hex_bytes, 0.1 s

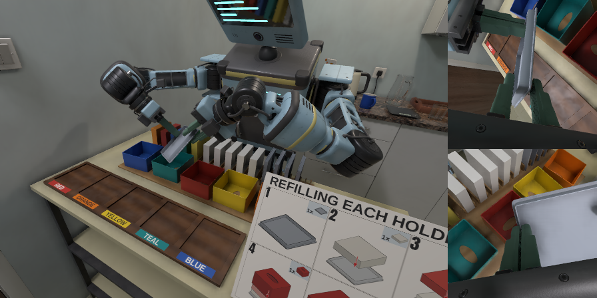R -141 295 623, 69 72 7, 42 -31 -85, 1. L -78 262 539, -68 66 33, 70 71 3, 22. Base. Camera 1339, 3 49 87, 100 -5 0

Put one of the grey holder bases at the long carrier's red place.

8038017FC800800800FF87FF7FD7C8800800800C0E800800800
